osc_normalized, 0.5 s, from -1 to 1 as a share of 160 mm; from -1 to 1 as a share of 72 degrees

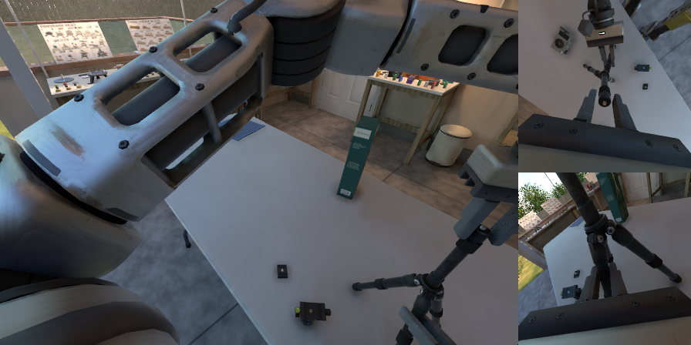R 420 -68 152, 64 69 -34, 65 -72 -25, 18. L 456 -67 365, 0 1 -100, -38 92 1, 30. Base. Camera 108 53 623, 62 49 -61, 62 -79 0

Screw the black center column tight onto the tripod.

[0.000, 0.000, 0.000, 0.000, 0.000, 0.000, 0.73, 0.002, 0.000, 0.001, -0.004, -0.004, 0.005, 0.67, 0.000, 0.000, 0.000]
